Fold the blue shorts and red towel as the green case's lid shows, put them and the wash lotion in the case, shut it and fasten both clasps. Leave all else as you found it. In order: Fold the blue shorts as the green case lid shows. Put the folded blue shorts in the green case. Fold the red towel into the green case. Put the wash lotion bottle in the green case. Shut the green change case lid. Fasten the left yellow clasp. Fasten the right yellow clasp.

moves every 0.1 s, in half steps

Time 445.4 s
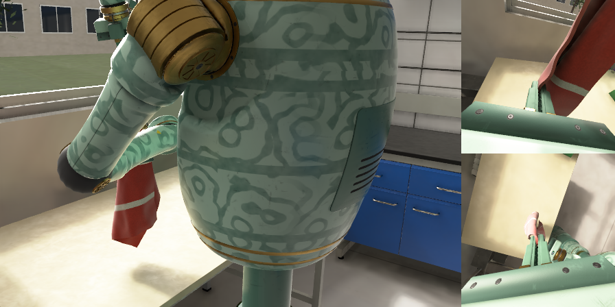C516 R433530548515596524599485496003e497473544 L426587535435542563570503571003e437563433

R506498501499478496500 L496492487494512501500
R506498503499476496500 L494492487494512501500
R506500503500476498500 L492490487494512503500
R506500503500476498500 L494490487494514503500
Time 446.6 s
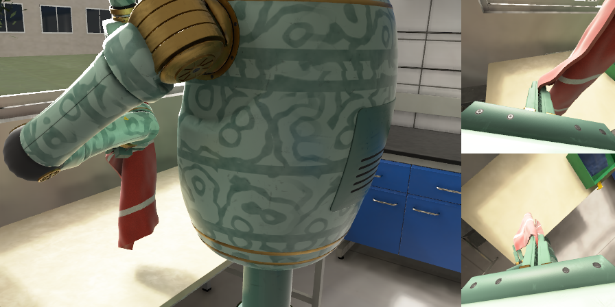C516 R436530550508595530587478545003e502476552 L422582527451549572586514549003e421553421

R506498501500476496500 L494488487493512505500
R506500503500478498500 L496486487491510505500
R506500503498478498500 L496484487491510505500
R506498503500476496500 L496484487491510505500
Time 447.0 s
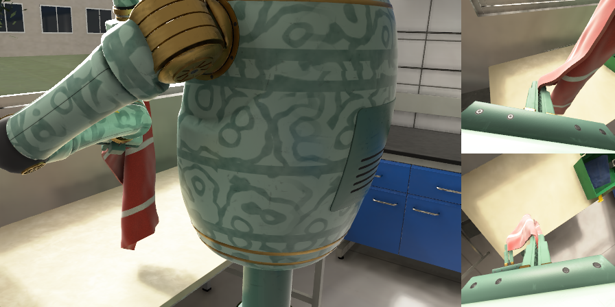C516 R437530550505595530577477559003e504477554 L421579525455552573589519541003e417549418

R506498501502476496500 L493484489491510505500
R506498501504478497500 L494484487491508505500
R506500501504478497500 L496484487491508507500
R508500501504478497500 L496484487491510507500
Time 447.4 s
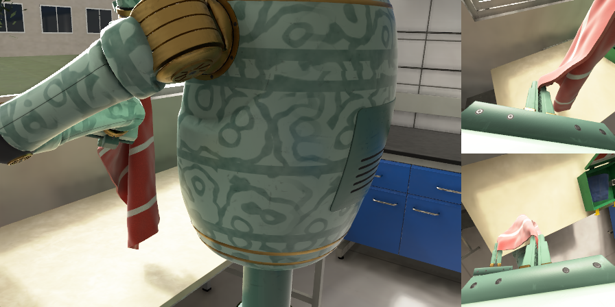C516 R438530551502594534565473571003e506478556 L420576522458554573591525534003e414545416

R508498503504478499500 L496484487491510507500
R506498503504478499500 L496484487491508505500e483472492
R506500503504478497500 L494484487493508505500e485470492
R508500501504476497500 L494484487491510505500
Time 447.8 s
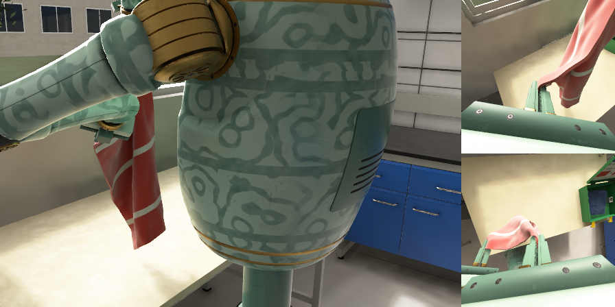C516 R439531551498593537553469579003e508480558 L418573519460557572591531526003e410539414

R506498501506476497500 L494484487491510507500
R506498501506478497500 L496484487491510507500
R506498503504478497500 L497484488491508505500
R508498503504478497500 L494484487491508505500
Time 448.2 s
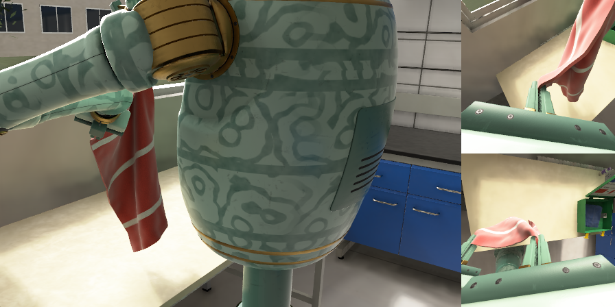C516 R440530552494592540538465586003e510481560 L417569517463560571592536518003e408534412

R508500503504478497500 L493484489491510507500
R506500501504478497500 L495482489491510507500
R506498501506476497500 L496484487491508505500
R506498501506476499500e512518514 L496484485491508505500
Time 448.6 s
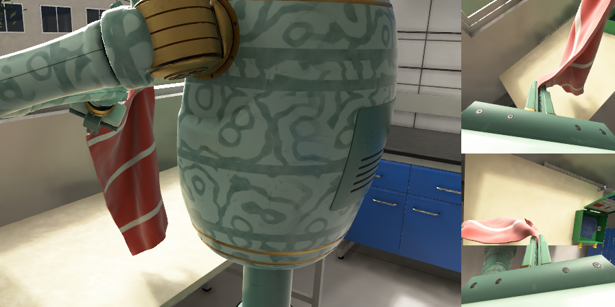C516 R442530552489590542522461589003e512483563 L416566514465563570591541509003e406529410

R506500501504478499500 L496484487491510507500
R506500501504478497500 L495484489491508507500
R506498503504478497500 L497482492491506509500
R506498501504478497500 L499480490491504509500
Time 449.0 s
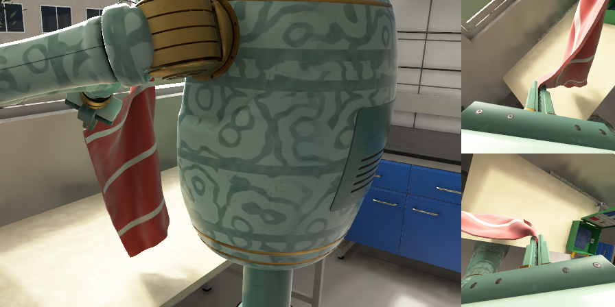C516 R443530553484589543506458590003e515486565 L415563512465565568589546501003e404524409

R508500501506478497500 L499478492491504509500
R508498501506478497500 L497480492491504509500
R506498501504476497500 L499480492491504511500
R506500503504476499500 L499480492491504511500
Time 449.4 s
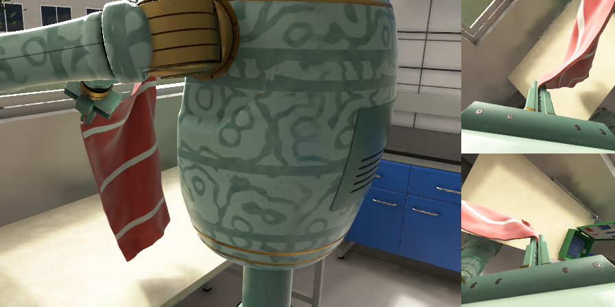C516 R444530553480588543492454589003e517488567 L414559510463567565586551496003e404520410

R506500503506478503500 L497478492491504509500
R506498503506478503500 L497480492491504509500
R506498501506478503500 L497480492491504509500
R506500501505478505500 L499480492491504509500
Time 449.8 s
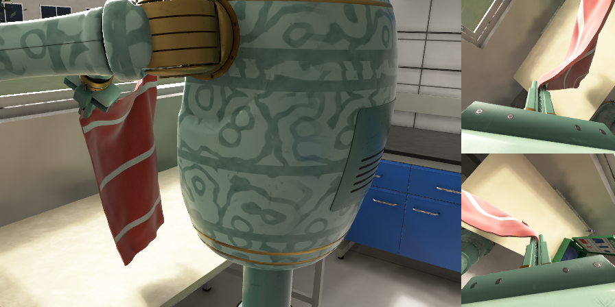C516 R445530554471586543477450584003e522492570 L414554509460569561581557489003e403515411

R506500501505478505500 L499478492491504509500
R506500501505478505500 L499478492491504511500
R506498503506478503500 L499480492491504511500
R504498500506478503500 L497480492491504509500
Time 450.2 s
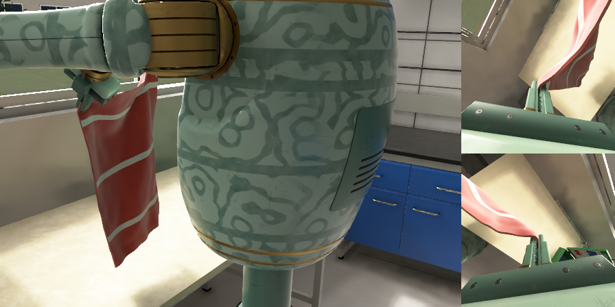C516 R446530554461583540465446577003e527496573 L413550507457570557577562483003e403511412

R504500500505478505500 L497480492491502509500
R506500501507478505500 L497480492491502509500
R506500501507478505500 L499480492489504511500
R506498501505478505500 L499476492489504511500
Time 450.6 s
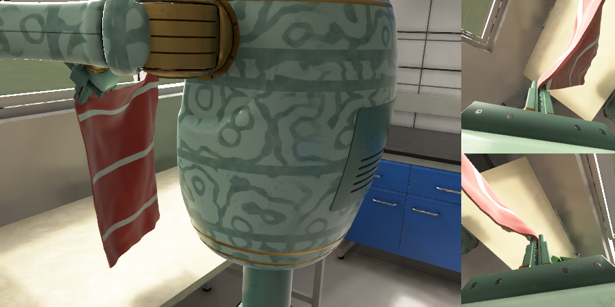C516 R447530555452580537455441567003e532501575 L412546505453571554572565477003e403506413

R506498501506478503500 L499476492491504509500
R506498501506476503500 L499476494491502509500
R506500501505478505500 L499474494491502509500
R506500499503478506500 L501474494491502509500
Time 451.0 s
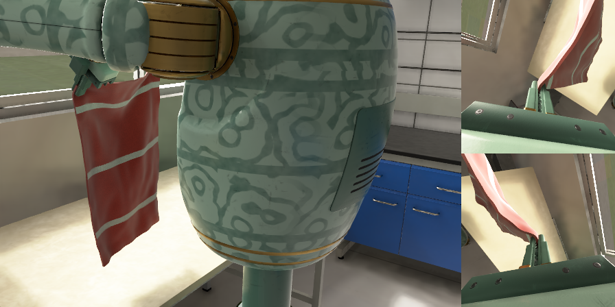C516 R448530555445577532446438557003e538505576 L412541504450571550567568470003e403501414

R506500501503478508500 L501472494489502509500
R506498501501480510500 L501472494489502509500
R506498501499480512500 L501472494491502511500
R506500499499480512500 L499474494491502511500
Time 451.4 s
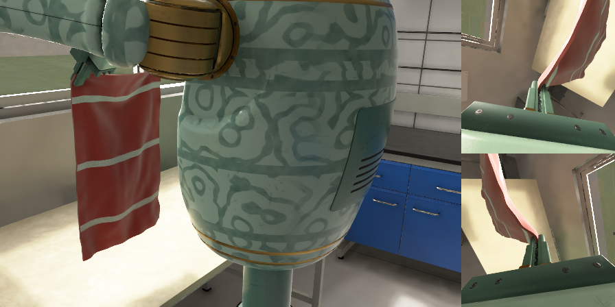C516 R449530555435573523443434548003e546509577 L412535503446571545562570464003e404495416

R506498499499480512500 L501476494489502509500
R506498501499484510500 L500478496491502507500
R506500501499490508500 L499484496495500505500
R502498498499494506500 L498492498498500504500
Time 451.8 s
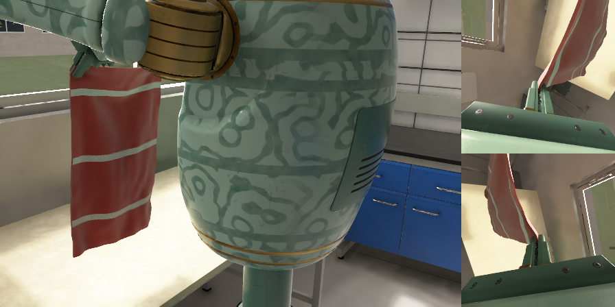C516 R450530555428568515442430542003e553512577 L412530502443571542558571460003e406490418

R500498498
hold
hold
hold
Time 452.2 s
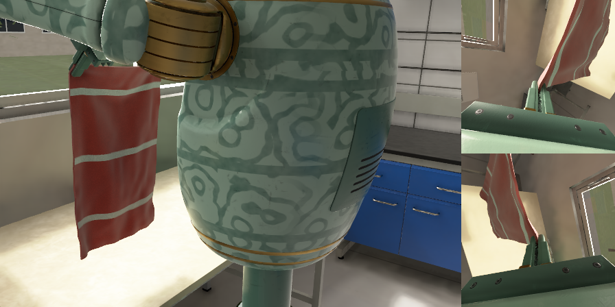C516 R450530555427567514443429541003e554512577 L412530502442570541557571459003e406490418

hold
R497496496 L497494496
R493492493 L491490491
R487486490 L486486486
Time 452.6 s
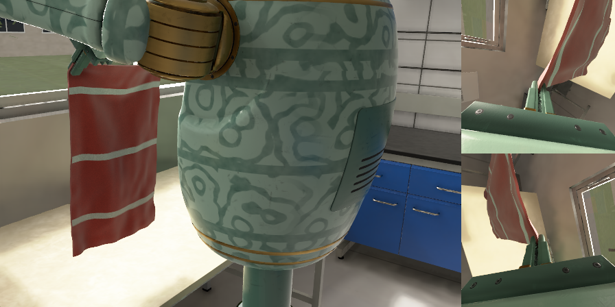C516 R450530555427567514443429541003e553512577 L411530502442570541557571459003e406490417

R483480488502500498500 L482482484500500498500
R483478488 L480480483
R483480488 L480480485
R487484490 L483484488
